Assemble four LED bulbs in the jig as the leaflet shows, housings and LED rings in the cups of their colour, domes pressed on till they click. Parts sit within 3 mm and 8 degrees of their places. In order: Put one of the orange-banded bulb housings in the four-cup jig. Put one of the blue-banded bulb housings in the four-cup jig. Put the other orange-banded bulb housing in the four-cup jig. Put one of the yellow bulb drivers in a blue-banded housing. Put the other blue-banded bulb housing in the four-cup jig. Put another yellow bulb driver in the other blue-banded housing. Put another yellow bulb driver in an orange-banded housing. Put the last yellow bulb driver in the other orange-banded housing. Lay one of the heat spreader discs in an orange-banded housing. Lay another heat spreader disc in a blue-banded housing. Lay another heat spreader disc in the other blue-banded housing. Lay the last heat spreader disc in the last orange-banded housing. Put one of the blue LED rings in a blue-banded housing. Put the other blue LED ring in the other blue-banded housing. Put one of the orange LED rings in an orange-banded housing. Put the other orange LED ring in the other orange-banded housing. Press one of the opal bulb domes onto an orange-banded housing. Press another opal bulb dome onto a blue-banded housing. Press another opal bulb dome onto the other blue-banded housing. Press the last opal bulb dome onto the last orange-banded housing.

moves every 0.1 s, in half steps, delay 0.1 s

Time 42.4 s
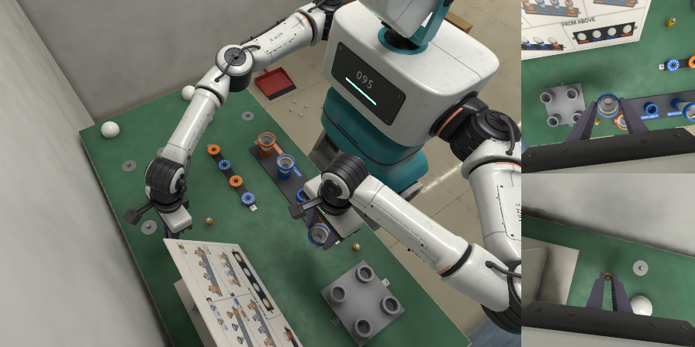C558 R441699323485598488437500578015e483623398 L533680324500600499446501584053e587616272

L478502600502500501500
L486502603
L494502601e422488543
L505504589e435488542
L511506571e449500534
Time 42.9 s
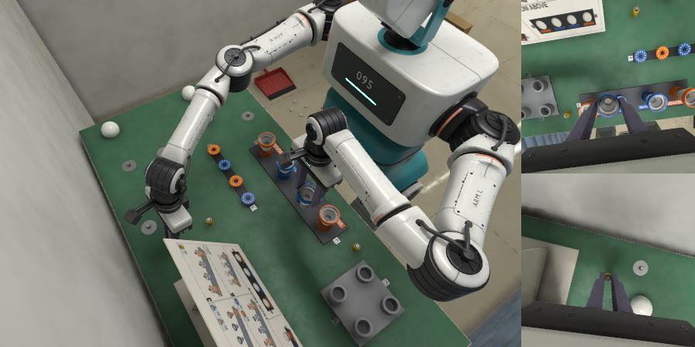C558 R441699323485598488438500578015e483623398 L530680351500600499445501584053e563614284

L511512550e465504528
L505516529e480506516
L501508513e491510506
Le497506501
hold
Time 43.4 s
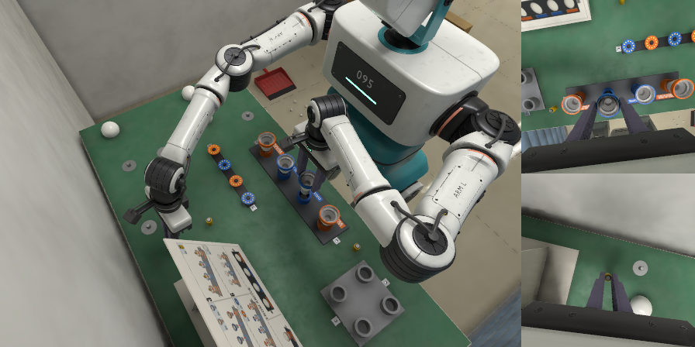C558 R441699323485598488438500578015e483622398 L531683358500600500445500584053e558616288

hold
hold
L500500500
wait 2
R500480504 L500514500
R500462512 L500528500
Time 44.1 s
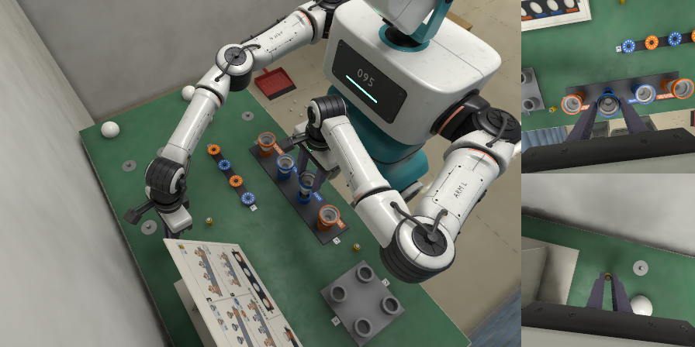C558 R441699323485598488437500578015e482621399 L531683358500600500445500584053e558616288

R503450528500504500500 L500536500
R507446548500506500500 L500538500
R508450569501506498500 L500532500
R510462585501508498500 L500522500500500500513
R510474595501510498500 L500510500
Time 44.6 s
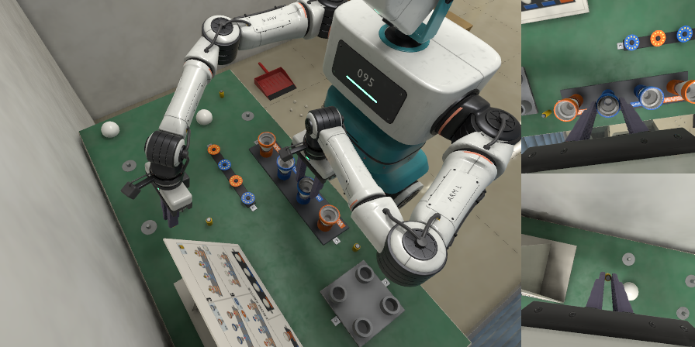C558 R442685335483598488441500581015e472609418 L531692358500600500446500584053e558622288

R511482597501510498500
R513488599502510497500
R514492600502510497500
R520496598501512498500
R529498595501512498500 L500500500
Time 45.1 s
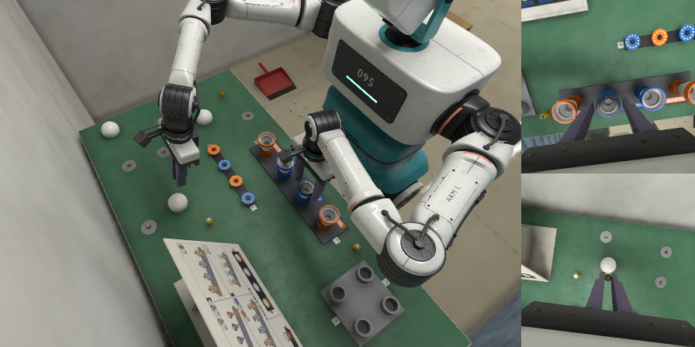C558 R446681362482598489449500586015e467604446 L531693358500600500446500584066e558622288

R544496588501512498500e507486578 L500498500
R556496579501514498500 L500492500
R570498564503516499500 L500476500
R580498549504514498500 L498464496500500500465
R589496531501514498500 L485462476
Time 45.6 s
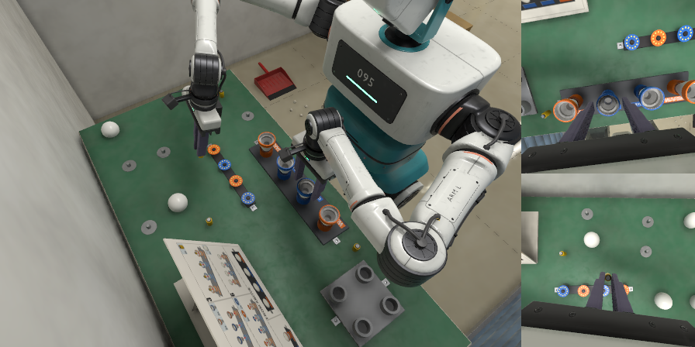C558 R461680383481598492461500592015e469602463 L531690358500600500446500584066e558619288

R597496515501514498500 L470466454
R599498502501512498500e499478464 L455478433
R599498490501510498500 L445492419
R599498483501510498500 L440502416
R597498482501510498500 L436506418
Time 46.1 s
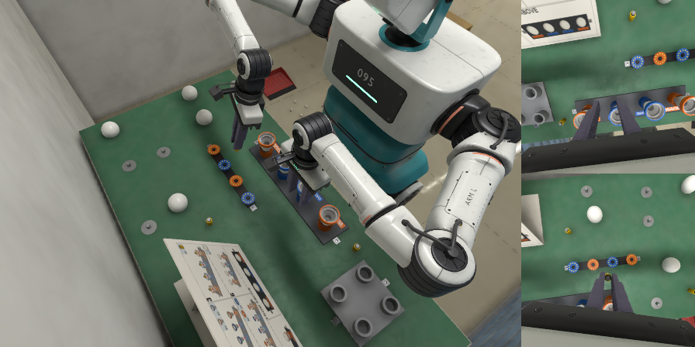C558 R487679385480598494472500596015e469597453 L520684342501600501446500584031e566617281

R596500481499510497500 L427508429
R593502481499510497500 L417508444
R581504485499508497500e519482419 L407510467
R568506487499506497500 L399510490
R549506491498504499500 L399508513
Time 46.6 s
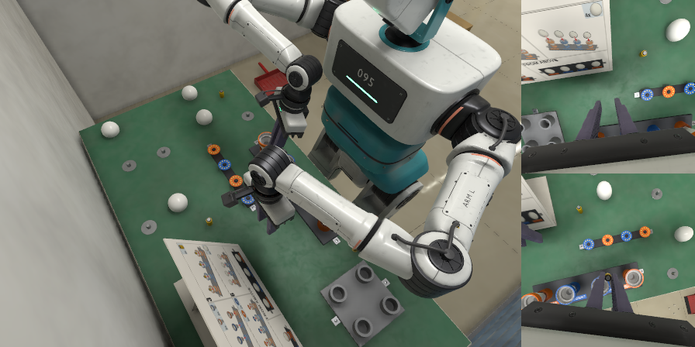C558 R512679380480598496480500598015e472592430 L498686327501600501446500584031e558619287

R530508493500504500500 L400508530
R514506497 L401512539
L405516541
R500500500 L418522538
L436528533
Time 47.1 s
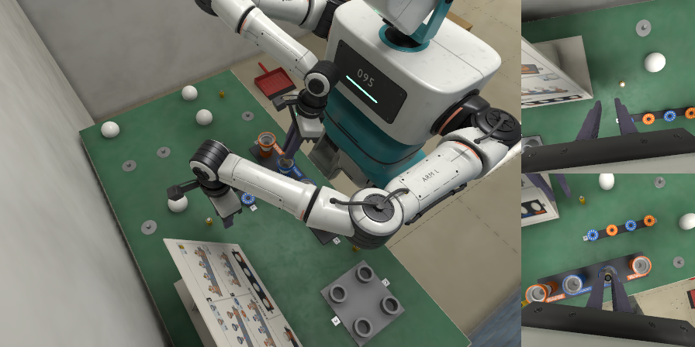C558 R518681379480598497483500598015e474592425 L471689335501600501446500584031e540621311

L458530521
L478528512
L491516506
hold
hold
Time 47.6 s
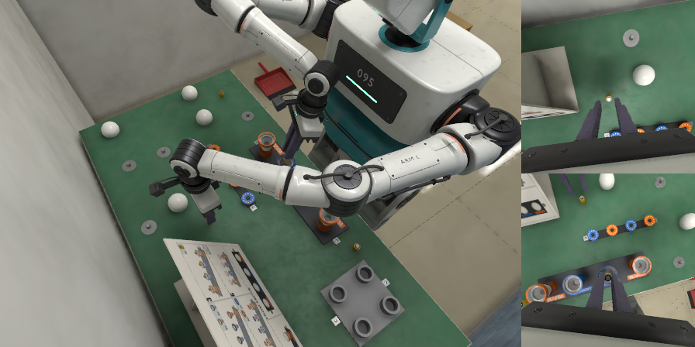C558 R518681379480598497483500598015e474592425 L464695338501600500446500584031e536624319

hold
hold
R500510500 L499520502499498502500
R499524502499498497500 L496540502
R499536502 L498538503
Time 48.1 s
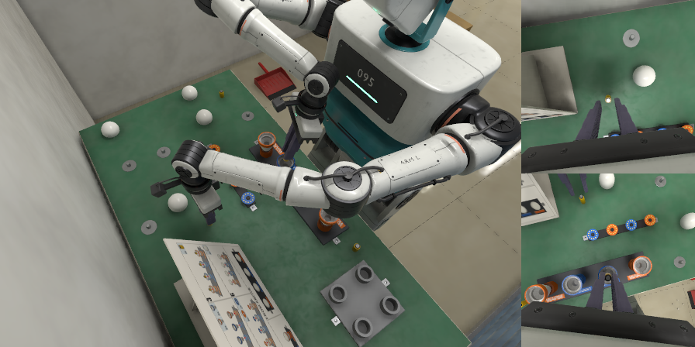C558 R518683379481598496482500598015e473594424 L464700338500600500445500583031e536626320

R500540500500500500500 L499524502
R501534498 L500516500
R501522498 L500510500
R500512500 L500504500
hold
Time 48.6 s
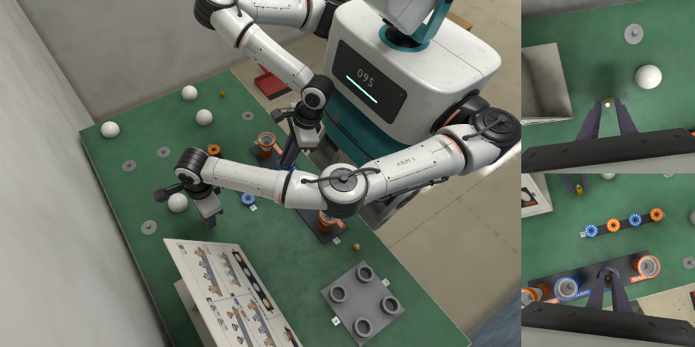C558 R518691379481598497482500598015e473598422 L463704339500600500445500583031e536628320

R500500500
R500500500500500500510 L500500500500500500469
R499500502500500500503
hold
R500500500 L500502500
hold
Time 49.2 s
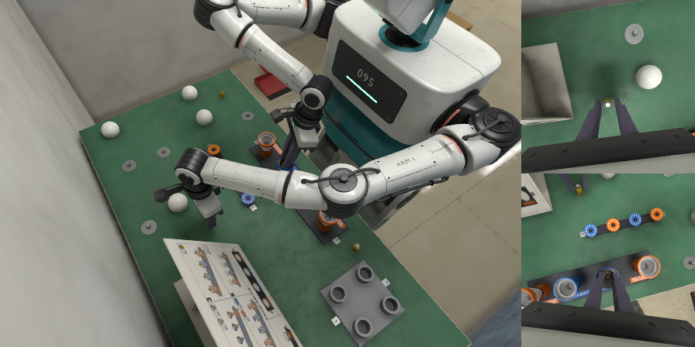C558 R517691379481598496482500598019e473598422 L463704339499600500445500583021e536628320

hold
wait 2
L500498500
R500500500500500500496 L502494501501502498500
L500480500
L500464500
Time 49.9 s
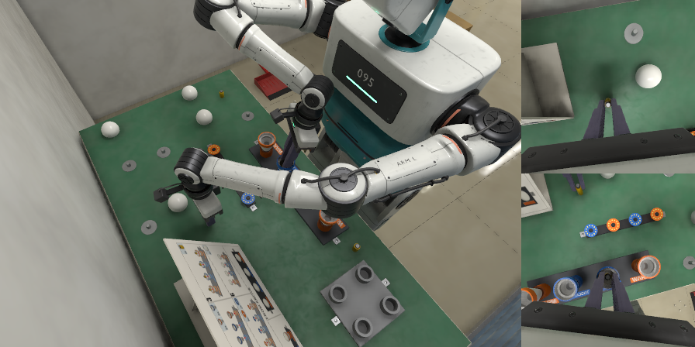C558 R517691379481598497482500598018e473598422 L463702339500600500446500584015e536627320

L504452500
L512446500
L525442497
L541446495
R500498500 L556454494
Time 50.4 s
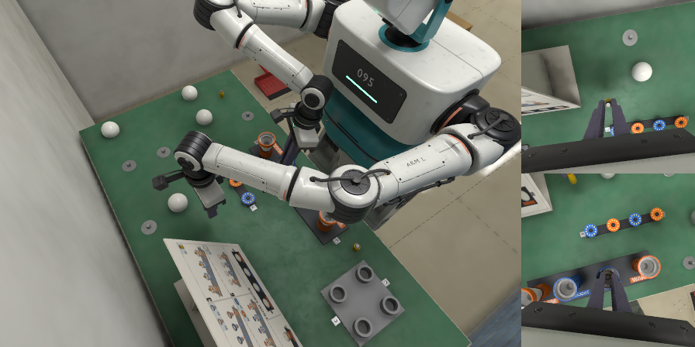C558 R517691379481598496482500598014e473598422 L469687338499600500446500584015e539619311

R500494500 L567464496
R500484500 L575478498
R497472501500500500517 L578486498
R488458511 L580490502
R474448526501498498500 L579494506
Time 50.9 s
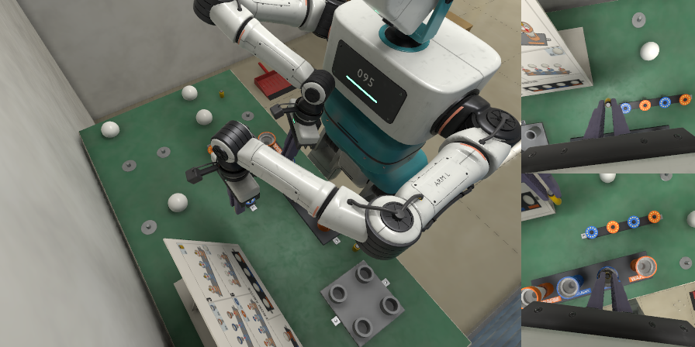C558 R516685380481598496482500598014e472595426 L489681338499600500446500584015e551616295

R452458545500496496500 L580498513
R437476561500496496500e485500631 L578498519
R428494570502496497500e492514638 L574496529e524492477
R426504571503494495500e503530640 L573496535
R427510572503494495500e515540636 L571498538
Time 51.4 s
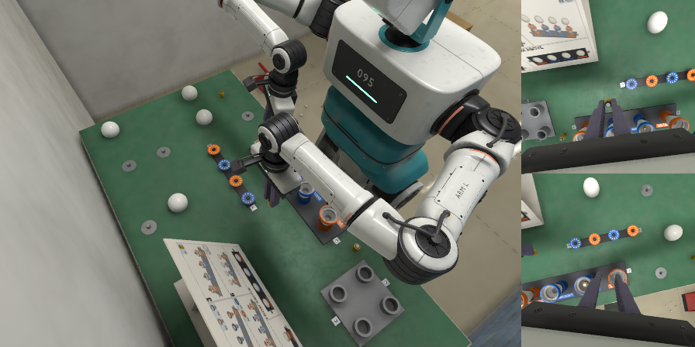C558 R499679397486599496477501597031e470597462 L510680344499600500446500584015e559615287

R431512574502496497500e529540628 L567498543
R435512579502496497500 L564498544
R438512581503494495500 L558498542501500498500
R442512586503494495500 L548500536
R445514589504494498500 L538504529
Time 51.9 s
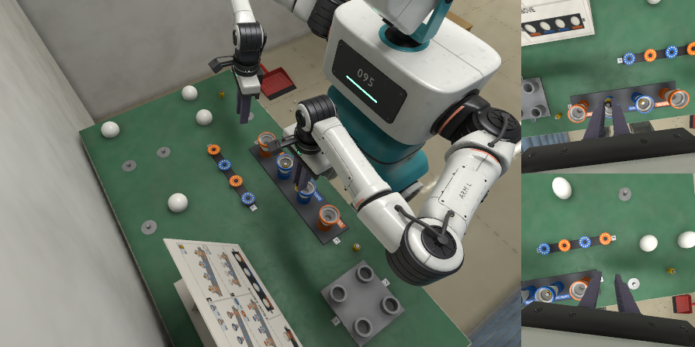C558 R482682418492600496472502596031e483611496 L527679355499600500445500584015e559614287

R452514593504494498500 L529508521
R458514594505496496500 L519510515
R462512597505496496500 L509506508
R464514596503494495500
R468518598503494495500e569538537
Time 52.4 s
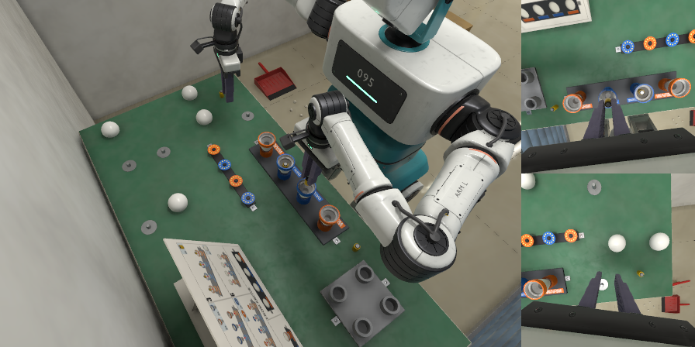C558 R470686444497600497467502594031e504623515 L531681359500600500446500584015e558615288

R470522595505496496500e558534528
R474528581504496498500 L500500500
R479534565504496498500
R487532539
R493528519
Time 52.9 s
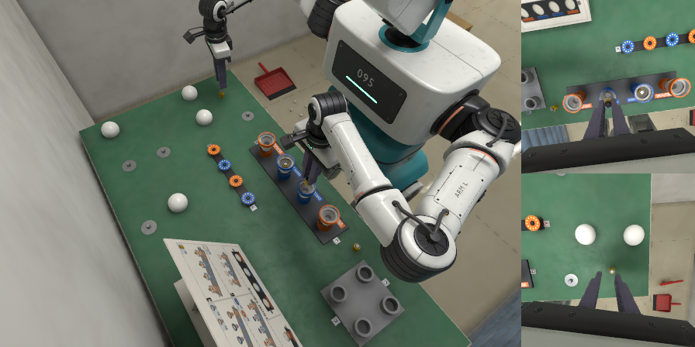C558 R465694464500600499463501593031e515628520 L531681359500600500445500584015e558615288

R496516507
hold
hold
hold
hold
R498516499501498498500 L499514497
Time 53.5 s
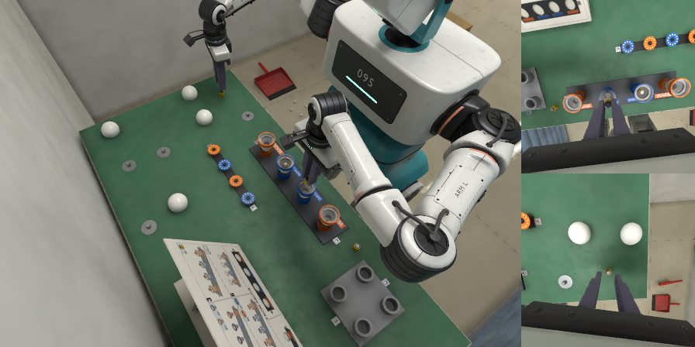C558 R464696465500600500463500593031e516628520 L531681359500600500446500584015e558615288

R497534498 L499528497
R498534499 L500538500
R500524500 L500540500
R500514500 L500534500
R500510500 L500524500
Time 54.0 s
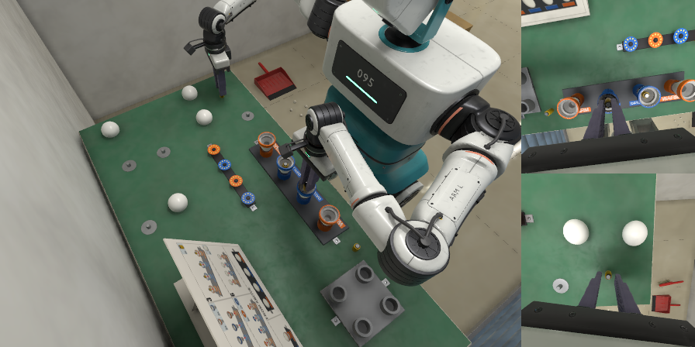C558 R464703464500600500463500593031e514627519 L531690358500600500446500584015e558620288

L500512500
hold
hold
R500500500500500500469 L501500498500500500510
L500500500500500500504
L500502500
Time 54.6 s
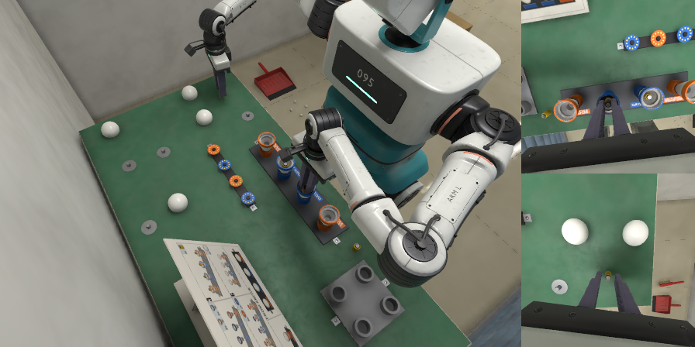C558 R464704464500600500463500593031e514627519 L531692358500600500446500584015e558621288

hold
L500500500
hold
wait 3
R497496501501502503500 L500500500500500500496
R497482501e506508502
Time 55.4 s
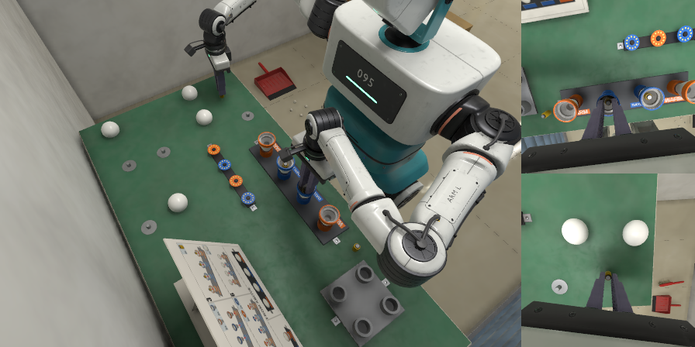C558 R464703464500600500463500593015e514627519 L531692358500600500445500584018e558621288

R501464498500500500500e504510500
R503446492e497504498
R505432482e485500493
R510430459
R514438433 L500498500
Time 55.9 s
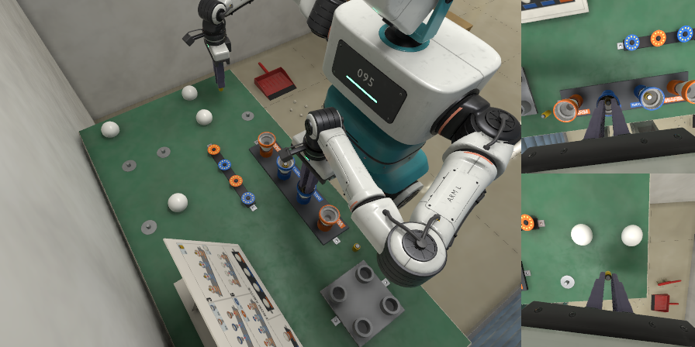C558 R464690461499600500463500593015e512627518 L531692358500600500446500584014e558621288

R519458415 L500496500
R523476405 L500492500
R528488401 L500484500
R534492403 L502474497500498500517
R542494406 L516470482501492498500
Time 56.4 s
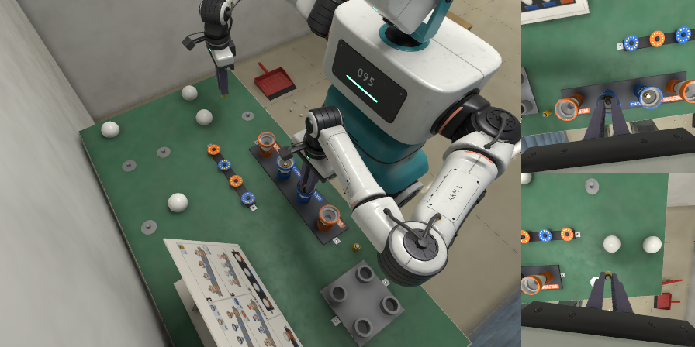C558 R471681437499600501463499593015e492616506 L531689358500600500445500584014e558619288

R551496409 L532468466502488497500
R561496416e446458432 L545476448504482493500
R570496421e451458425 L554486438505476492500
R574494426 L559494431508474491500
R577496433 L559500431508474491500e613502454
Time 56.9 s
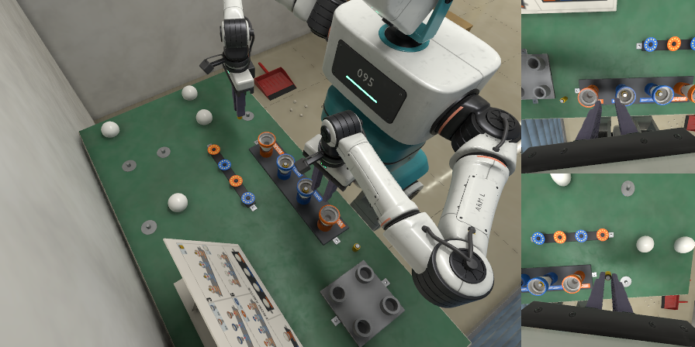C558 R487680414499600501463499593015e476605485 L543683346504600504432500573031e579618275

R570500443 L559504434507474493500
R559504452 L558508435507476493500
R542508465 L557518434507476493500
R524510477 L553526436506476494500
R512506489 L543536452504482493500
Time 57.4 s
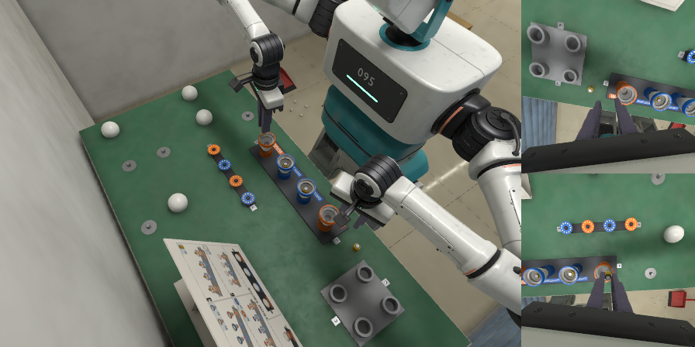C558 R503681401499600501463499593015e470600466 L559685327508599514416499555031e614621269

L531542467503488495500
L516536482501492498500
L505528492
hold
L500504500
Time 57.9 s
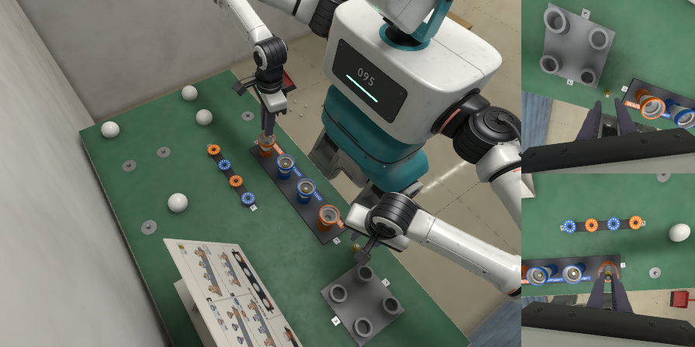C558 R504681400500600500463500593015e470600465 L565695320509598518412500547031e623623270

hold
hold
hold
R500512500 L498522499
R500526500 L497542498
R500536500 L498538499501500498500
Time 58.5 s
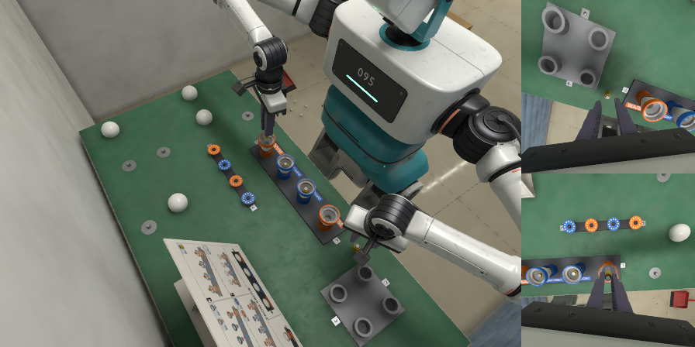C558 R504683400500600500463500593015e469601465 L564698320509598517412500547031e622625270

R500540500 L500524500
R500534500 L500516500
R500524500e499506494 L500510500
R500512500 Le501496498
hold
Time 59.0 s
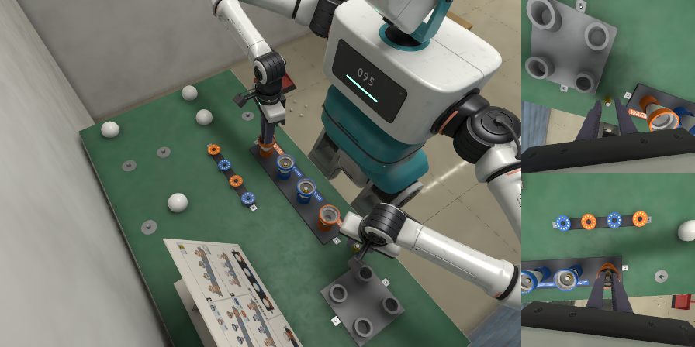C558 R504692400500600500463500593015e468605463 L564704320510598518412500547031e621626270

hold
R500500500500500500510 L500502500500500500469
R500500500500500500504
hold
R500500500
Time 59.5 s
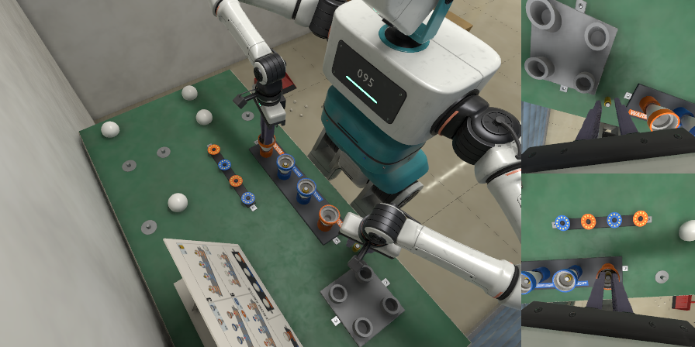C558 R504692400500600500463500593015e468604463 L564704320510598518412500547016e621626270

hold
hold
hold
hold
hold
hold
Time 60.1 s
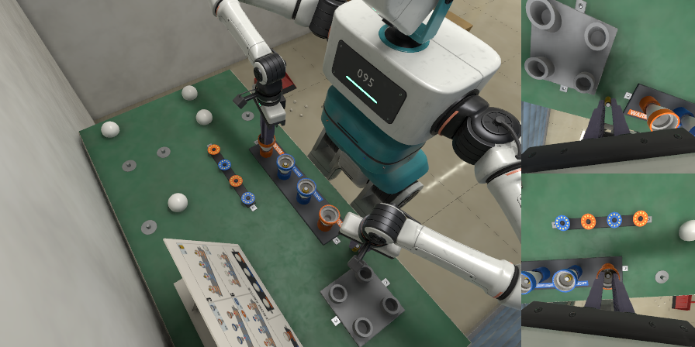C558 R504692400500600500463500593018e468605463 L564704320510598518412500547015e621626270

hold
L501498498
R498500499500500500495 L503494499
L502480501
L499464502
R500500500 L498448503500502500500
L493438507
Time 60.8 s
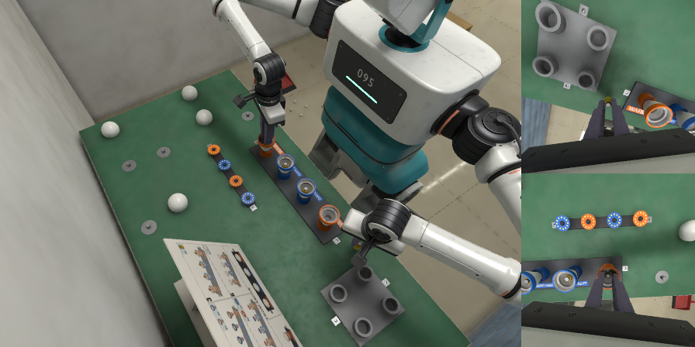C558 R504692400500600500463500593013e468605463 L564696320509598517412500548015e622624270

L479430518500502500500
L466430530501506498500
R500498500 L453446543501508498500
R500494500 L442466553500508500500e394482503
R500484500 L442484553500508500500e400486507
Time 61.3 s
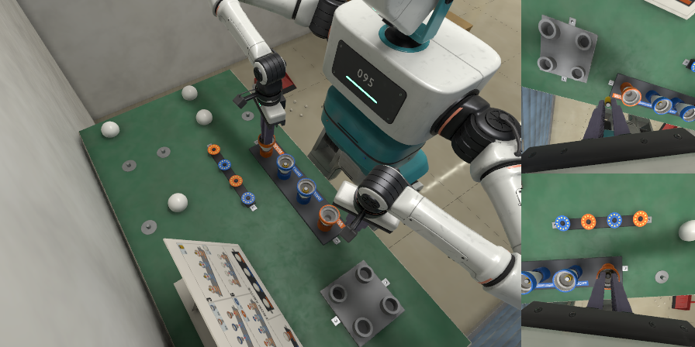C558 R504691400500600500463500593013e468604463 L554680330511598516415501552015e603618269

R496474502498500499514 L449494546502508501500e418492513
R480468516499498497500 L465504532
R459466533501494498500 L481508519502502501500
R440482552502490497500 L492506509
R432504565503488495500
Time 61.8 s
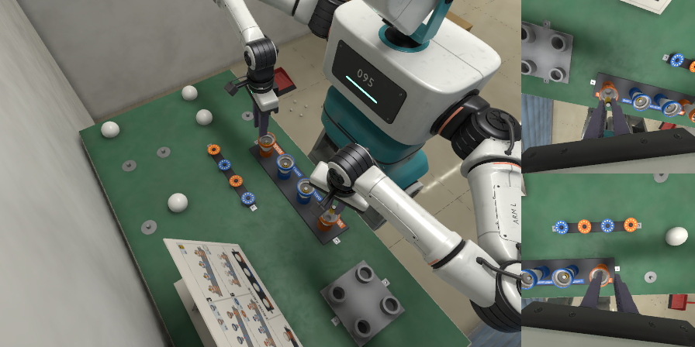C558 R495684407502600500459500591027e473604478 L545681337511598517417500556015e589618271

R442516582504488493500
R459518593503488495500
R483518601505488496500 L500500500
R503522602505488496500
R511532583505490496500
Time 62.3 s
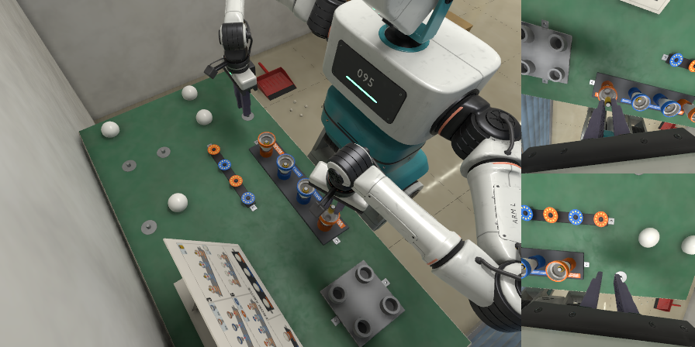C558 R487689432507600503449501586027e490617505 L545681338511598517417500556015e589618271

R510542561504492498500
R508540536
R505532515
R501518503
hold
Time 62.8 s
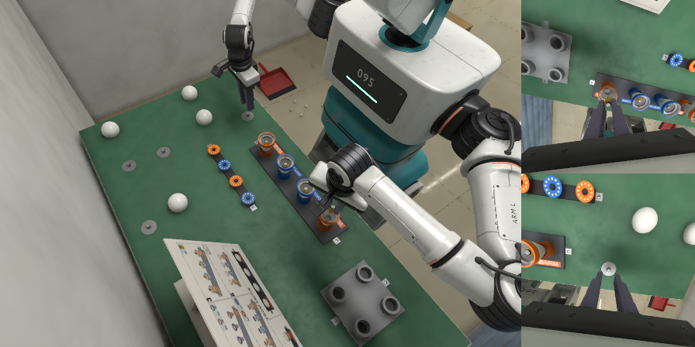C558 R488697441508600505446501584027e498621511 L545681338511598517417500556015e589618271

R500500500
hold
hold
hold
R499526502502498501500 L500510500
R499550502503498499500 L498524499497500501500
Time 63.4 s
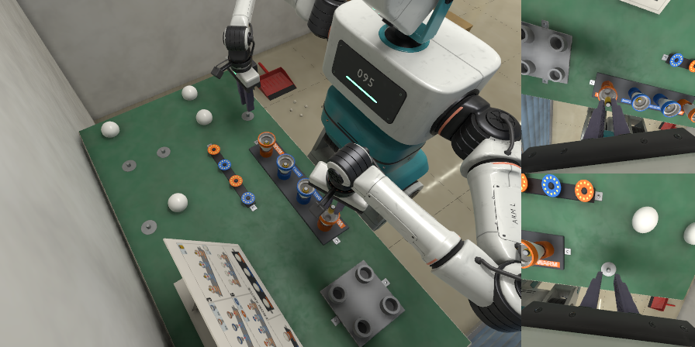C558 R488698441508600505446500584027e497621510 L545681338511598517417500556015e589619271

R502546501 L498534499
R500528500 L500540500
R502516501 L501534498
R500510500 L500524500
R500506500 L500512500
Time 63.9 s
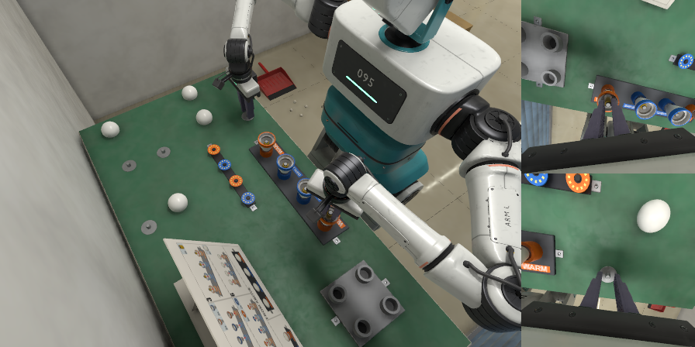C558 R488707441509599506445499584027e495621509 L545690337511598516417500556015e589623272

hold
hold
R500500500500500500473 L500500500500500500510
L500500500500500500504
hold
hold
